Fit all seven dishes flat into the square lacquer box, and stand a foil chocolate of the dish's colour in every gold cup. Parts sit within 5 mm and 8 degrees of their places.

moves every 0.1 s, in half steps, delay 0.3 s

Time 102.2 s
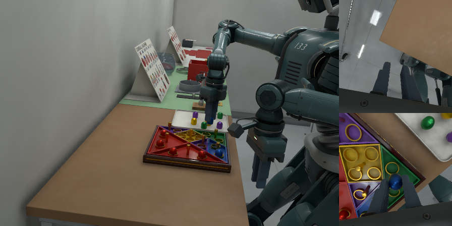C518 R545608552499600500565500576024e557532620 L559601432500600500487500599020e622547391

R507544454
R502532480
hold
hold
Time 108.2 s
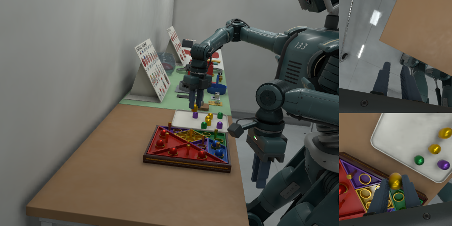C518 R529603573499600501580500560024e566530633 L559601432500600500487500599020e622546391

R489518410
R489540420
R491554443
R497560475
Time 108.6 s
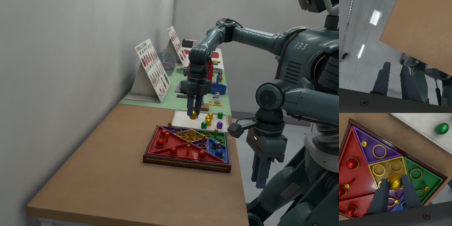C518 R527604551499600501580500560024e555531616 L559601432500600500487500599020e622547391

R499546496
R500522500
R500504500
hold
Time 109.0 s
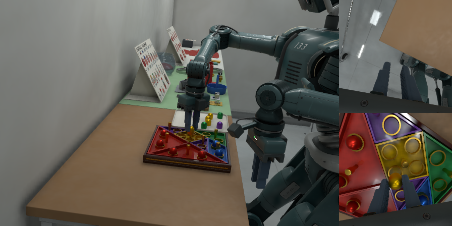C518 R526616541500600501580500560024e551538608 L559601432500600500487500599020e622547391

hold
R500506502
R500514500
R500518500
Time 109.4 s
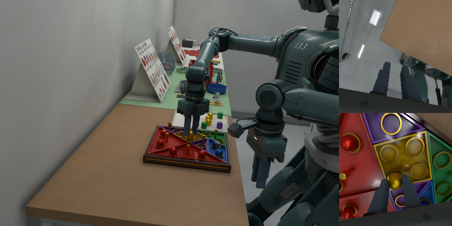C518 R525617541499600500580501560024e551539608 L559601432500600500487500599020e622547391

R500516500
hold
R500502500
hold
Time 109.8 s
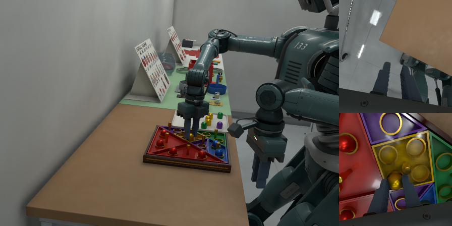C518 R525620541499600500580501561024e551540608 L559601432500600500487500599020e622547391

hold
R500500500500500500509
hold
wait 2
R500478500
